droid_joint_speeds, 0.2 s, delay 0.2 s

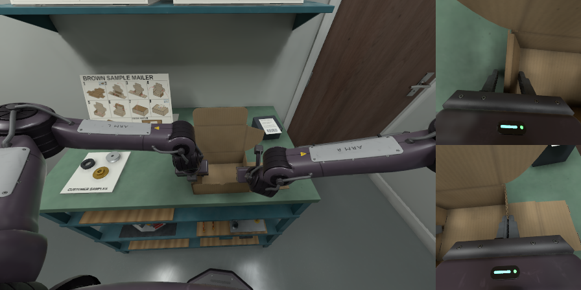R joints 101 31 -122 118 -47 -47 -21, 517 -72 49, 70 10 -71, 15 -99 0, 2. L joints 94 37 -108 112 -71 -23 -8, 486 134 29, 35 4 -93, 15 -99 1, 44. Torso joints 744. Base. Head 6 46. Camera 136 8 576, 69 7 -72, 10 -100 0

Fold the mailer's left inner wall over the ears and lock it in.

[0.00, 0.00, -0.01, -0.01, 0.02, 0.01, -0.01, 1.00, 0.00, -0.01, 0.00, -0.01, -0.01, 0.00, 0.02, 0.99, 0.000, 0.000, 0.000, 0.00, 0.00, 0.00]
